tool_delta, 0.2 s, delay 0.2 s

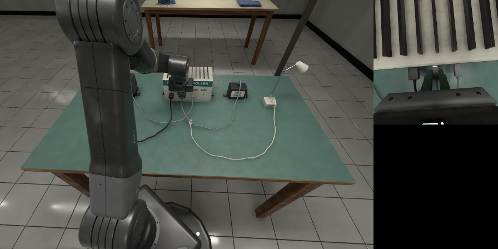R -24 535 652, 1 93 36, 100 0 -4, 15. Camera 1421, 0 76 65, 100 0 0

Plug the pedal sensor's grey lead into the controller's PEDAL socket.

R511501503500502500485
